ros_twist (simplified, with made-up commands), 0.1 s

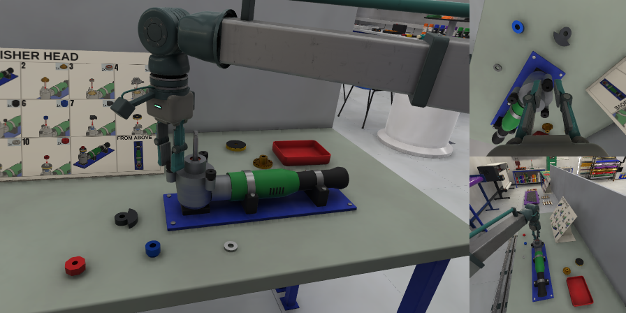R 808 -562 120, 0 0 -100, 61 -79 0, 23. Base. Camera 846 -4 403, -25 -86 -44, -97 25 7

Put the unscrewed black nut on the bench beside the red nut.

twist: {linear: {x: 0.000, y: 0.000, z: 0.020}, angular: {x: 0.00, y: 0.00, z: -1.04}}
gripper: {position: 0.023}
cmd_vel: {linear: {x: 0.000, y: 0.000}, angular: {z: 0.00}}
